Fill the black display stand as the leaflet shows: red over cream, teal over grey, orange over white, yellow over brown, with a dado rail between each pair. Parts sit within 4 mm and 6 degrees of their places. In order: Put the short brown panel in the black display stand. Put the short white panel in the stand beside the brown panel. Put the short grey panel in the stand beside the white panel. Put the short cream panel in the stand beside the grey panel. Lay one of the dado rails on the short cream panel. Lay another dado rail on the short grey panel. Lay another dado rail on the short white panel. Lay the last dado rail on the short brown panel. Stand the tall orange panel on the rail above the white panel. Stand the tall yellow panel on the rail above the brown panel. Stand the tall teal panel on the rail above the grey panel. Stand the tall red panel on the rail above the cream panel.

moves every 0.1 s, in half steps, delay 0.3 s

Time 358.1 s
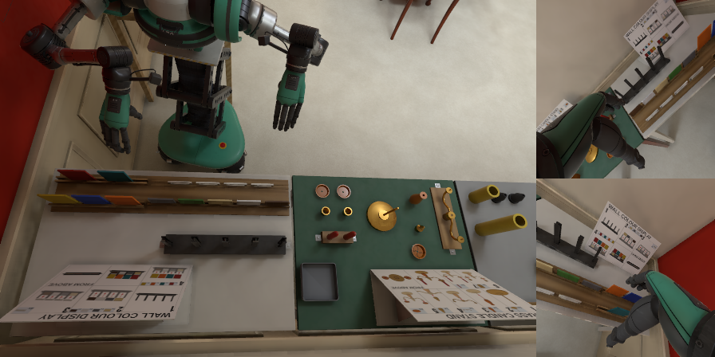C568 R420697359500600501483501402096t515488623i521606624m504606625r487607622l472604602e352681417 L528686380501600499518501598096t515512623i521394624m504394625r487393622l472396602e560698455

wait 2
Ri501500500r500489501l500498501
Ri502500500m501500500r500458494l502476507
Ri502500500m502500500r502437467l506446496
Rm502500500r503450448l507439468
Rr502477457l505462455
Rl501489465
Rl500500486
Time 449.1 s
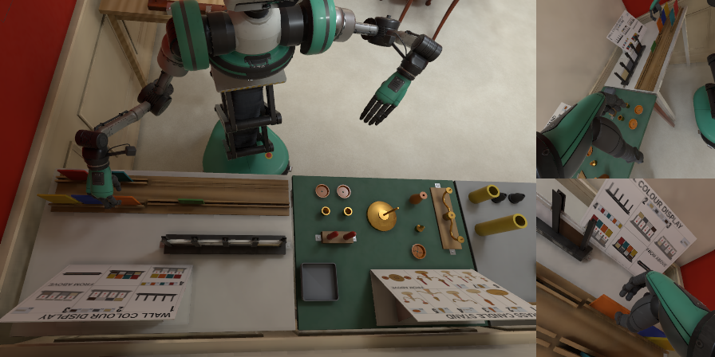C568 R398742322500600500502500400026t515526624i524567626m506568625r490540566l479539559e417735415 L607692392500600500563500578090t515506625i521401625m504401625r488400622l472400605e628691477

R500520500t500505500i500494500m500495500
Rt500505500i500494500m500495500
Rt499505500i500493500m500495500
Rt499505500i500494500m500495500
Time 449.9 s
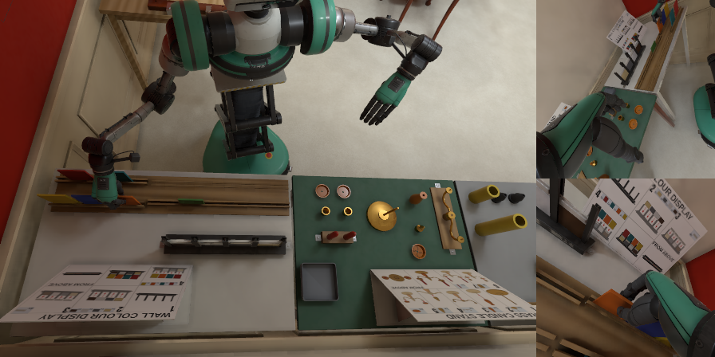C568 R398751322500600501501501400004t515536625i525554627m506555625r490540566l479539559e419736418 L607692392500600500563500578090t515506625i521401625m504401625r488400622l472400605e628691477

R500496500t502520493i497489496m499494496l501500497
R500476500r500500497
R500450500i497489496m500493497r500500497l501501497
R500422500r500500497
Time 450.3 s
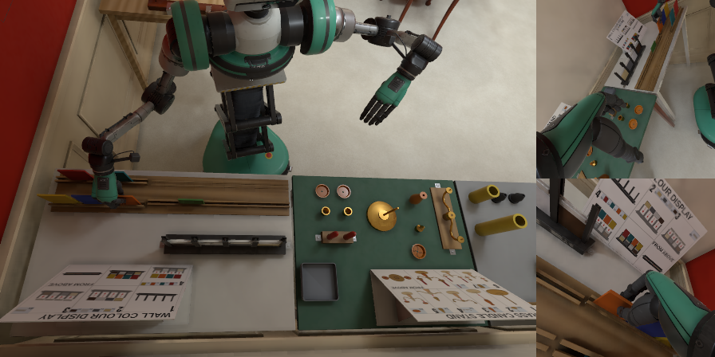C568 R398751322500600501501501400002t515536625i524552626m506554625r490540565l479539559e419736418 L606692392500600500563500578090t515506625i521401625m504401625r488400622l472400605e628691477

R506406496r500500497l500500498
R534412485m499492496r500500497l500500498
R564432471
R592452460498500499500r500501498l500501498
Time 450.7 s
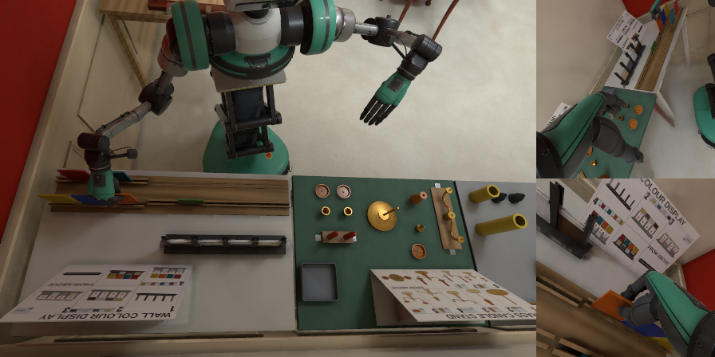C568 R398742322500600500501500400001t515537624i523552626m507554625r490540561l479540555e417735415 L606692392500600500563500578090t515506625i521401625m504401625r488400622l472400605e628691477

R606464452
R613472449e530492443
R613474449r499501499l500501499e536490439
R613474449
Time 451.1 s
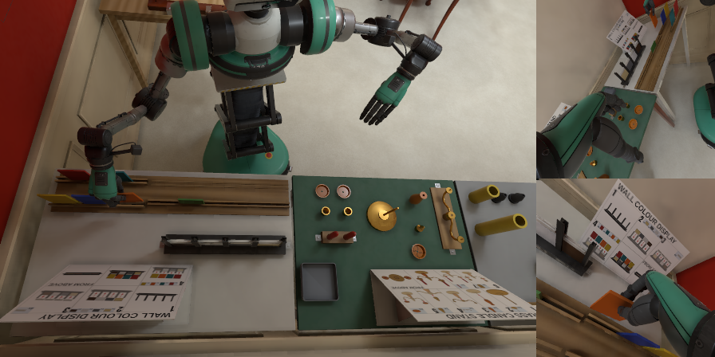C568 R410727317500600500501500400001t514537624i523552626m507554625r491540558l479540553e415730406 L606692392500600500563500578090t515506625i521401625m504401625r488400622l472400605e628691477

R613474451498500499500
R613472451r500501499
R613474451
R613474449498500499500
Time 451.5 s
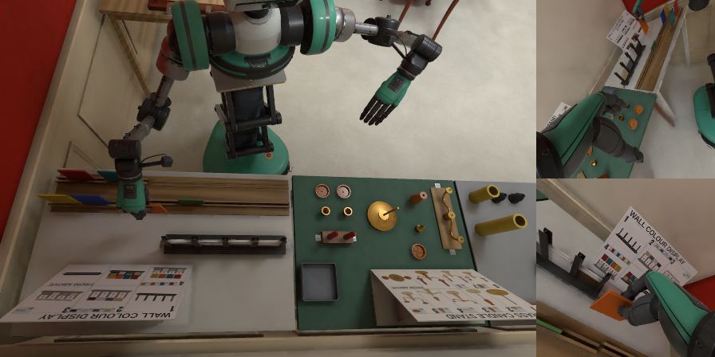C568 R433722306500600500501500400001t514537624i523552626m507554625r490541557l478541551e421728393 L606692392500600500563500578090t515506625i521401625m504401625r488400622l472400605e628691477

R613474451
R608474453
R597478458496500499500
R571496469
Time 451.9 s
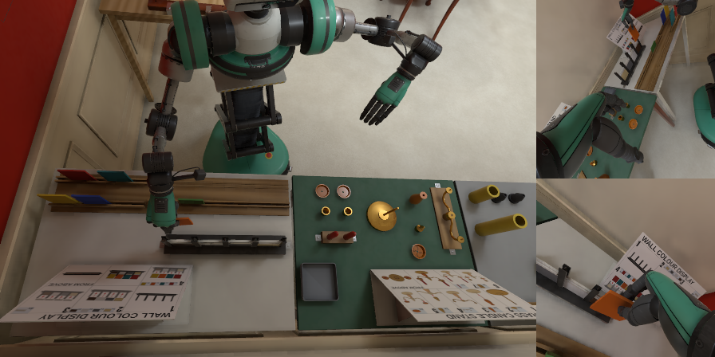C568 R456717296500600500501500400001t514537624i523552626m507554625r490542556l478541551e432723380 L606692392500600500563500578090t515506625i521401625m504401625r488400622l472400605e628691477

R541512483498500499500
R515512493
hold
hold
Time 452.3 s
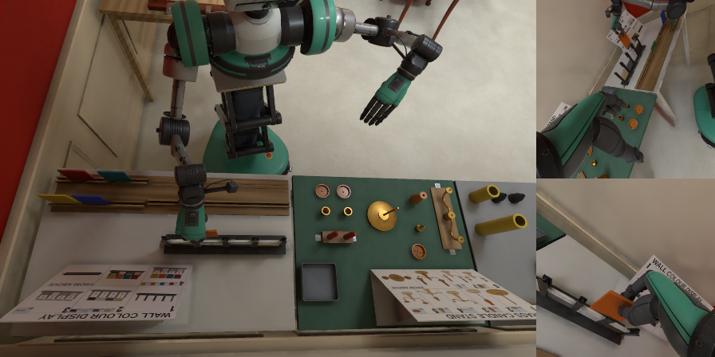C568 R476713287500600498501498400001t514537624i523552626m507554625r490542556l478541551e444716371 L607692391500600500563500578090t515506625i521401625m504401625r488400622l472400605e628691477

hold
R499500502496504499500
R501502503494510498500
R500502504494512498500
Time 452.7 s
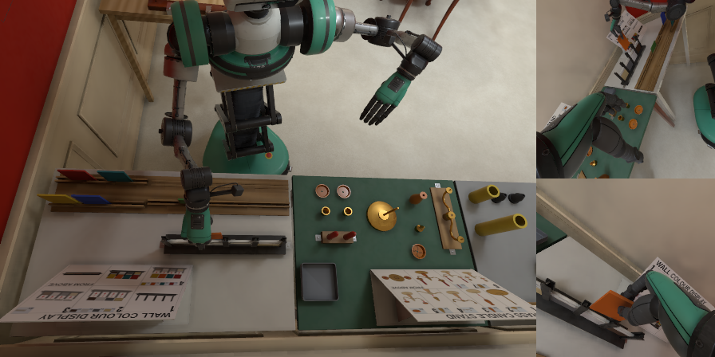C568 R478714287500600498501498400001t514537624i523552626m507554625r490542556l478541551e445717371 L606692392500600500563500578090t515506625i521401625m504401625r488400622l472400605e628691477

R502502505496510499500
R501502503498506499500
R500506500
R500508500
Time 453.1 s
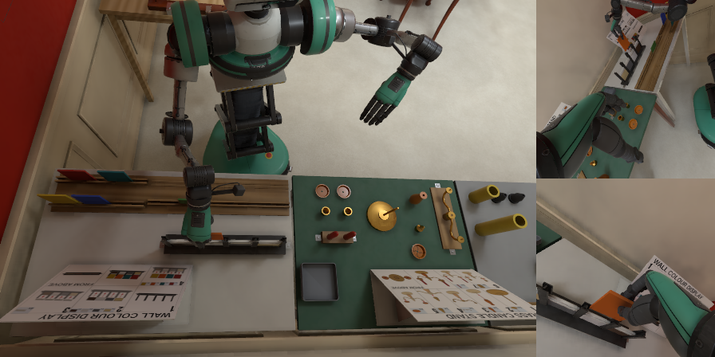C568 R478715287501600495494495400001t514537624i523552626m507554625r490542556l478541551e445718373 L607692392500600500563500578090t515506625i521401625m504401625r488400622l472400605e628691477

R500510500
R500510500
R499514502
R499516502i498490496m499491495r500501500
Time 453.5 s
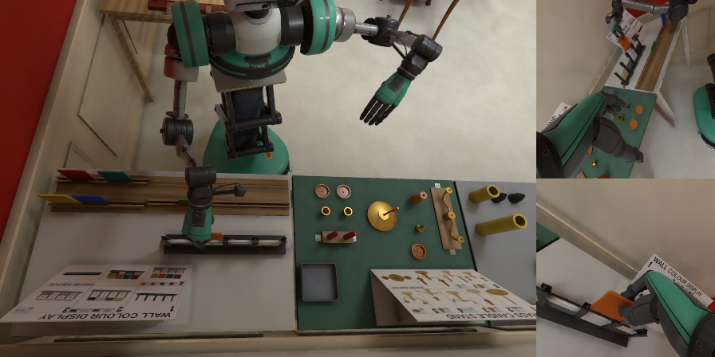C568 R478716287501600494493494400001t514537624i523552626m507554625r490542556l478541551e445719373 L607692392500600500563500578090t515506625i521401625m504401625r488400622l472400605e628691477

R498518499
R498520499
R500526500
R500528500
